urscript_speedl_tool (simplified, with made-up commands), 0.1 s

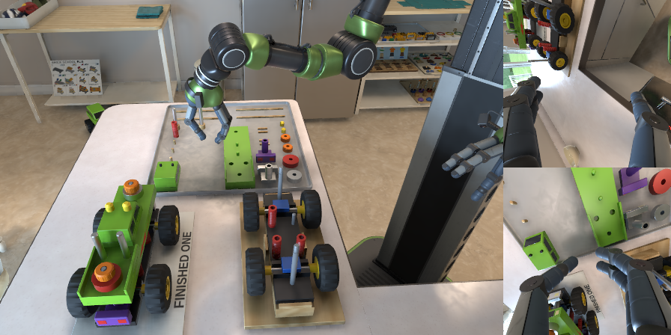R -105 498 751, 6 100 -2, 98 -6 -19, 26, tips 0 -22 145, 12 21 147, -12 21 146. L 426 467 533, -66 72 -23, 68 69 23, 126, tips 0 75 145, 12 -74 147, -12 -74 147. Base. Camera 1567, 0 63 78, 100 0 0

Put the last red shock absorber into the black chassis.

right: speedl(in_tool([0.152, -0.175, 0.004, 0.01, -0.03, 0.38]), a=5)
right: rq_move(203)
right: set_thumb([0.000, 0.000, 0.000])
right: set_index([0.000, 0.000, 0.000])
right: set_middle([0.000, 0.000, 0.000])
left: speedl(in_tool([0.000, 0.000, 0.000, 0.00, 0.00, 0.00]), a=5)
left: rq_move(0)
left: set_thumb([0.000, 0.000, 0.000])
left: set_index([0.000, 0.000, 0.000])
left: set_middle([0.000, 0.000, 0.000])
set_base([0.000, 0.000, 0.00])
